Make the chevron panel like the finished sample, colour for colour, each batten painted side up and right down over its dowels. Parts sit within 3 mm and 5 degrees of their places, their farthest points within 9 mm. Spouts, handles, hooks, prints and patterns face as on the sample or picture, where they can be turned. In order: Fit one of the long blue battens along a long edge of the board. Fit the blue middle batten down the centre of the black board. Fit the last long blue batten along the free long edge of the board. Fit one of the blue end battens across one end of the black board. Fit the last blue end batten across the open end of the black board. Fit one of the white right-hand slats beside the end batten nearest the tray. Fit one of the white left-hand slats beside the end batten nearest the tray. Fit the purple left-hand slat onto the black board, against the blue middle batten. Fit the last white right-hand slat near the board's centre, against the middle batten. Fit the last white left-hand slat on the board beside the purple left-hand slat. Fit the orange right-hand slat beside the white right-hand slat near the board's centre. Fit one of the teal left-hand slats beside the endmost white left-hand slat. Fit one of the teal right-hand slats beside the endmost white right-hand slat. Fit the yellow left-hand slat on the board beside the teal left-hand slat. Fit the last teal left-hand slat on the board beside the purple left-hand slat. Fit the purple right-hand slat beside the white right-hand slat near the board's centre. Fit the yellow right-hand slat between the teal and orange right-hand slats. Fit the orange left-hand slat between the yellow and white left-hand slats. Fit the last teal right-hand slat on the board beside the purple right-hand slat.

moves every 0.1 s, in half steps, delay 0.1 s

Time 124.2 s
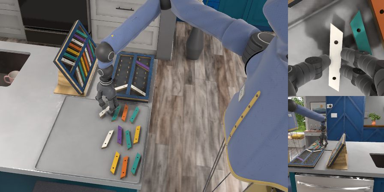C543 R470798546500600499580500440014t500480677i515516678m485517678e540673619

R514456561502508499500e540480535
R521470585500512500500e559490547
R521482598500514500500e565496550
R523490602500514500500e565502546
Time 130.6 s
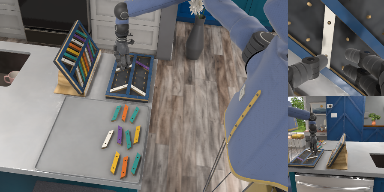C543 R484789627499600500555501416026t500475677i515524678m485524679e586670647

R493498391499482498500i500500501
R494498388497482499500e454500480
R495498390498484501500e453496478
R492496389500484500500e446494473
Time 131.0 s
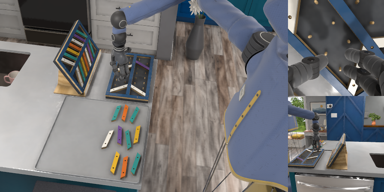C543 R482789603500600500566500425026t500475677i515524678m485524679e577669643

R494496388499482498500
R493496391497482499500
R493496391498482501500
R494498388500482500500e436498460
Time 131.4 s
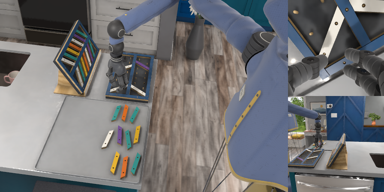C543 R480789579500600500575500434026t500475677i515524678m485524679e564668636

R493498391500482500500e437496458
R492496389498482501500e437500453
R495496390499484498500e435502450
R493496391499484498500e435500447
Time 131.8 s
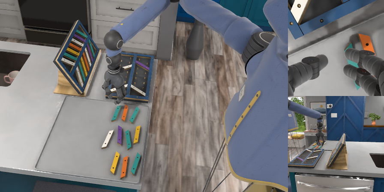C543 R478789555500600500584501445026t500475677i515524678m485524679e549667626

R492498389498482501500e439504445
R493496391498482501500e439504441
R495494390500482500500e438504439
R495500390500482500500e437506430
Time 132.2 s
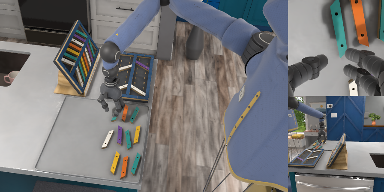C543 R476789530500600500590500457026t500475677i515524678m485524679e534666613

R495504397500484500500e444508433
R495502406498486501500e452510435
R495504422498488501500e462508450
R499512441498490501500
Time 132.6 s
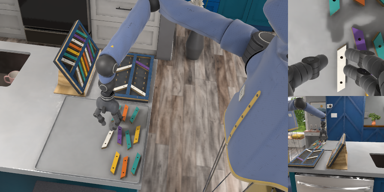C543 R475789508500600500595500468026t500475677i515524678m485524679e521667597

R497510463498494501500
R503514480
R501506493
R501500497500500500500
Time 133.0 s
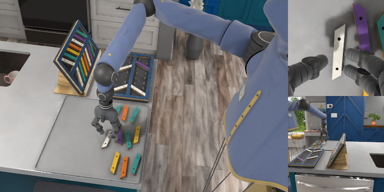C543 R474793499500600500596500473026t500475677i515524678m485524679e516669590

hold
hold
R505510497
R510524497
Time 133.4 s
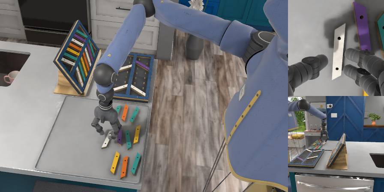C543 R474793498500600500596500473026t500475677i515524678m485524679e516670590

R508528498
R503526498
R501522497
R501514497
